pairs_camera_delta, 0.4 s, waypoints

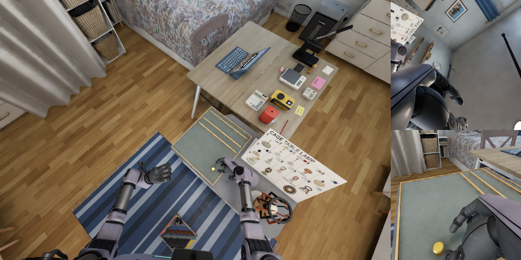R 147 234 928, -52 44 73, -13 -89 44, 16, tips 15 25 124, 22 68 126, 5 43 74, -11 40 66, -27 37 59. L -140 159 591, 15 -27 -95, -93 29 -22, 9, tips 15 -30 124, 22 -63 126, 5 -43 74, -11 -40 66, -27 -38 59. Base. Head 5 69. Camera 1006, 0 -36 -93

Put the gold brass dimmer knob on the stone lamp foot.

R: position x=-21 y=+18 z=+27 rotation rx=+0.0 ry=-0.5 rz=+0.2 grip=+1 thumb thumb_x=+0 thumb_y=+0 thumb_z=+0 index index_x=+1 index_y=+0 index_z=+0 middle middle_x=+0 middle_y=+0 middle_z=+0 ring ring_x=+0 ring_y=+0 ring_z=+0 little little_x=+0 little_y=+0 little_z=+0 | L: thumb thumb_x=+0 thumb_y=+1 thumb_z=+0 index index_x=+0 index_y=-1 index_z=+0 middle middle_x=+0 middle_y=+0 middle_z=+0 ring ring_x=+0 ring_y=+0 ring_z=+0 little little_x=+0 little_y=+0 little_z=+0 | base forward=+0 left=+0 turn_left=+0.0
